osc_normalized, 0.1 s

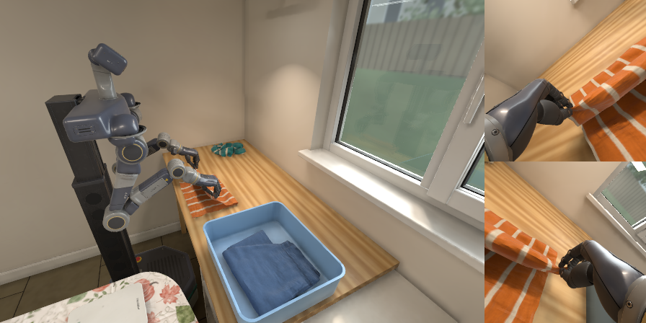R 375 -199 909, 18 0 -98, 98 2 18, 0, tips 17 45 122, 23 57 125, 4 52 123, -13 51 122, -27 52 109. L 367 112 907, 19 0 -98, -98 2 -19, 0, tips 17 -41 124, 23 -52 126, 3 -45 124, -13 -47 122, -27 -49 109. Base. Camera 139 -1055 1542, 37 81 -46, 91 -41 0

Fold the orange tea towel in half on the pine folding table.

[0.046, 0.001, 0.048, -0.004, 0.006, 0.006, 1.00, 0.000, 0.000, 0.000, 0.000, 0.000, 0.000, 0.000, 0.000, 0.000, 0.000, 0.000, 0.000, 0.000, 0.000, 0.000, 0.046, 0.002, 0.049, -0.004, 0.008, -0.013, 1.00, 0.000, 0.000, 0.000, 0.000, 0.000, 0.000, 0.000, 0.000, 0.000, 0.000, 0.000, 0.000, 0.000, 0.000, 0.000, 0.000, 0.000, 0.000]
